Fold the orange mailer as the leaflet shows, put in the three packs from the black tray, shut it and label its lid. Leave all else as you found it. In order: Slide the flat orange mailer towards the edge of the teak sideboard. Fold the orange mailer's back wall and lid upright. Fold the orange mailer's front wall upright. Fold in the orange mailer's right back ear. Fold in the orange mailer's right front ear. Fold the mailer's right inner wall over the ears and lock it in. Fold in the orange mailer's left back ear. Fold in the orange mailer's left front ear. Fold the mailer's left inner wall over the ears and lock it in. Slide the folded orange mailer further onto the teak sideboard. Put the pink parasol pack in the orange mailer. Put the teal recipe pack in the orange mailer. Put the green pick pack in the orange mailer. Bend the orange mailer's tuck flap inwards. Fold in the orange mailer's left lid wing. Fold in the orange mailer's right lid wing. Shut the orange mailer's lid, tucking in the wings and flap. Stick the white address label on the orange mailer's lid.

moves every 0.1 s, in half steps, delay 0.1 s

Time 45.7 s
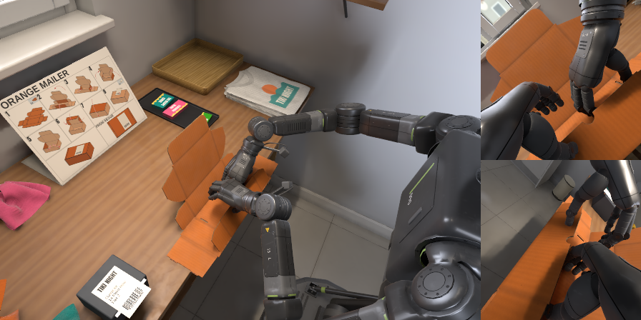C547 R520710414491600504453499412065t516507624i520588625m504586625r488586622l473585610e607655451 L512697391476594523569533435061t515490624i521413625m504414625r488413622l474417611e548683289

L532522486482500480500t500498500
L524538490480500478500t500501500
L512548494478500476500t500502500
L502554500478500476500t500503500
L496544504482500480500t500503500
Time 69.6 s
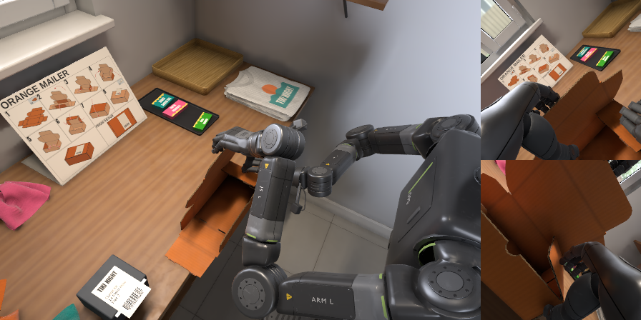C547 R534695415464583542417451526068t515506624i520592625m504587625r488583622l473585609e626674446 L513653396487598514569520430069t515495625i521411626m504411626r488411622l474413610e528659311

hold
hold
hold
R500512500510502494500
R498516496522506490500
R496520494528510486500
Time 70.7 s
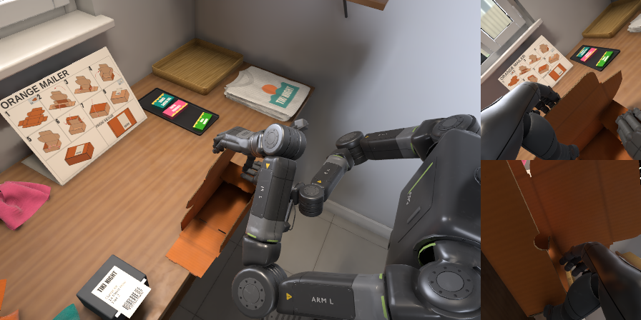C547 R533699413478571567413454520068t514506624i520591625m504587625r488583622l473585609e616676438 L513653396487598515569520430069t515495625i521411625m504411626r488411622l474413610e528659311

R506498514500474478500
R506494514498474478500
R504494508500484486500
R502498502500494494500
hold
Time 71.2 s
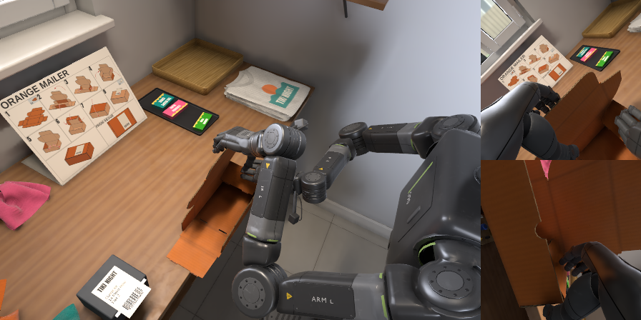C547 R534698416478574564405468504068t515506624i520591625m504587625r488583622l473585609e618672445 L513653396487598514569520430069t515495625i521411625m504411626r488411622l474413610e528659311

hold
hold
L492486504t500498500i500502500r500505500l499500500
L486472506t501487499i500508500m500504499r500506500l499502500
L498454496t501474498i500514500m500507499r500501500l499498499
L524448478t500502500i500499500m500501500l499497499
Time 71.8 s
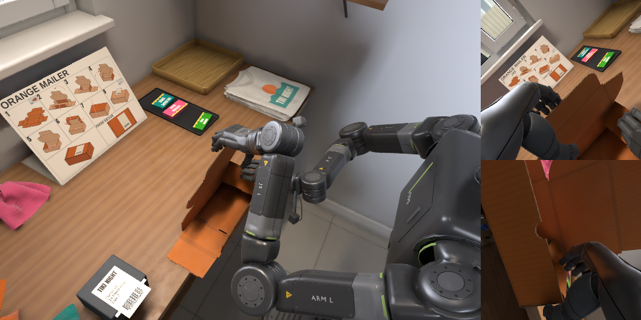C547 R534698416478574564405468504068t515506624i520591625m504587625r488583622l473585609e618672445 L512651397486598515569520430063t515491624i521414625m504412625r488415622l473415610e528658312

L553468453l499495498
L571504435i500493500l499497499
L561552439494498496500
L536586460490498490500
Rr500499500 L510614484486498486500
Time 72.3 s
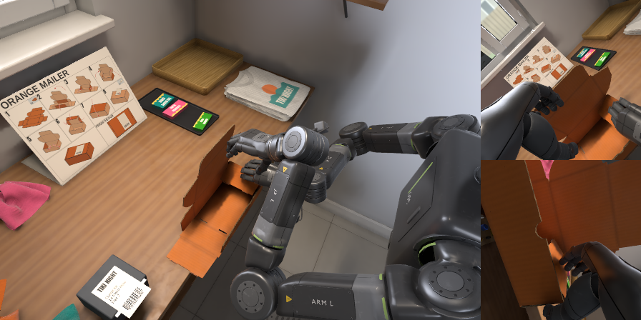C547 R534698416478574564405468504068t515506624i520591625m504587625r488583622l473585609e618672445 L523648386487598514569519430064t515492625i521414625m504413625r488413622l473416611e528660309

L492624500486498484500l500497499e528548460
L484628506486496484500e526540466
L484624506486496486500
L488620506490498492500
L492608504
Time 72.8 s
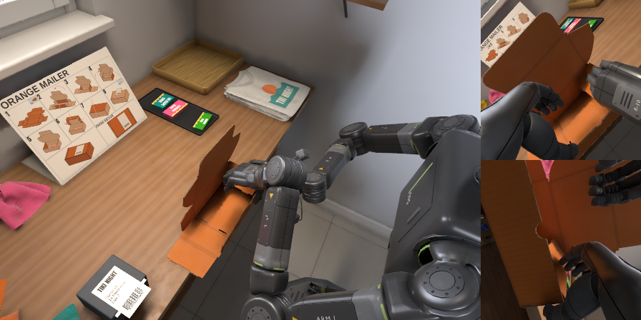C547 R534698416478574564405468504068t515506624i520591625m504587625r488582622l473585609e618672445 L522679385499600501572501431064t515493624i521413625m504413625r488413622l474417611e535671300

L492600502500500500500l499497499
L492592504
L488578506
L488560506
L490540504
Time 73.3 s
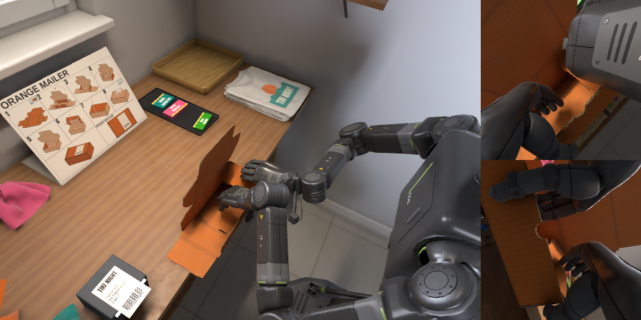C547 R534698416478574564405468504068t515506624i520591625m504587625r488582622l473585609e618672445 L520703386501600499572499431064t515493624i521413625m504413625r488413622l474417611e542679294

L498526502
L500516500
L502516500
Rt500499500i501498500m500503500r500508500l500505500 L502516498
Rl500507499 L502516498
